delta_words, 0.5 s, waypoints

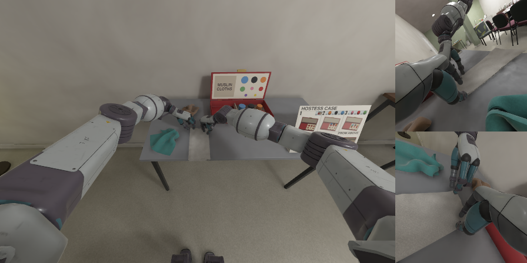R 61 710 645, 1 100 1, -67 0 74, 5, tips 22 40 153, 24 76 155, 8 55 93. L -52 691 663, 38 92 -8, -90 38 21, 11, tips 22 -36 154, 23 -81 155, 9 -54 93. Base. Head 0 48. Camera 732, 0 74 67, 100 0 0

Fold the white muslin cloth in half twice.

R right 1 up 3 tipaway 0 open 1t500500500i499501500m500500500 L left 18 up 9 away 3 open 1t500500500i500500501m500500500 B500500500 E500500
